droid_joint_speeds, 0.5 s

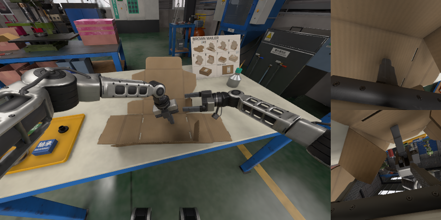R joints 56 43 -66 74 145 -52 97, 544 -102 112, 19 95 -24, -97 21 8, 110. L joints 88 11 -111 70 108 -52 54, 503 -35 15, 1 -35 -94, 2 -94 35, 0. Torso joints 336. Base. Head 0 43. Camera 121 0 449, 73 0 -68, 0 -100 0

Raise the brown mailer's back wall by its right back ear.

[-0.59, -0.01, 0.63, 0.10, 0.02, -0.54, 0.05, 0.00, 0.00, 0.00, 0.00, 0.00, 0.00, 0.00, 0.00, 0.99, -0.001, 0.000, 0.000, 0.000, 0.00, 0.00]
